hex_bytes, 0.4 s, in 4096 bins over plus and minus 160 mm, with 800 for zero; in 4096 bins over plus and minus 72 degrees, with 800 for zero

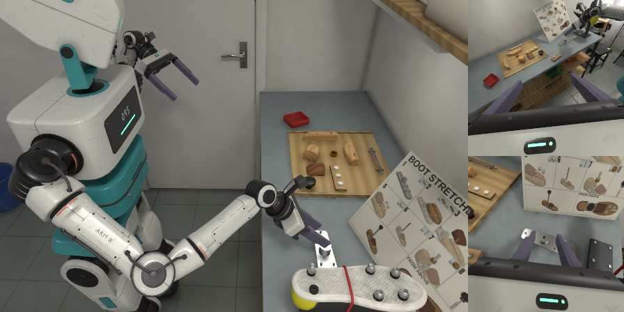R 217 743 605, 67 74 11, 17 -1 -99, 54. L -201 521 1110, 70 60 -39, -50 2 -86, 128. Base. Camera 843, -2 60 80, 100 4 0

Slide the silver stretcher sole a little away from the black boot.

80D7D18588087FE8058DF800800800800800800000800800800
